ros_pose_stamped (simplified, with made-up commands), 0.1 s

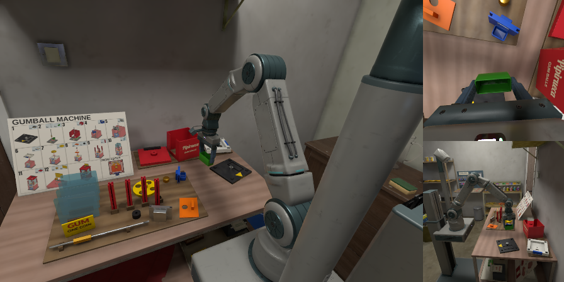R 574 -15 109, 0 1 -100, 98 21 1, 73. Base. Camera -167 377 615, 78 -43 -45, -44 -89 9
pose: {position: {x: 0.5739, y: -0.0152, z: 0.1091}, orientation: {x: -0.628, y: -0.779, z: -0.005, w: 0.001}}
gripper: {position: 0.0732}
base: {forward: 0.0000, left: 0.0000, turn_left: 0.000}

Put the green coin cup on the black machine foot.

pose: {position: {x: 0.5736, y: -0.0840, z: 0.1090}, orientation: {x: -0.610, y: -0.792, z: -0.002, w: -0.003}}
gripper: {position: 0.0632}
base: {forward: -0.0001, left: 0.0000, turn_left: 0.000}
